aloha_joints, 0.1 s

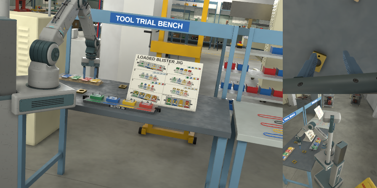R joints -30 42 2 99 -2 39 -31, 513 279 927, -1 0 -100, 90 -45 -1, 56. Torso joints 592. Base. Camera -677 -1470 1423, 66 70 -26, 74 -66 11
[-0.523, 0.738, 0.036, 1.721, -0.033, 0.689, -0.534, 0.51, 0.592, 0.000, 0.000, 0.000]

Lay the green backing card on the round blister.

[-0.639, 0.819, -0.003, 1.553, 0.010, 0.775, -0.321, 0.51, 0.592, 0.000, 0.000, 0.000]
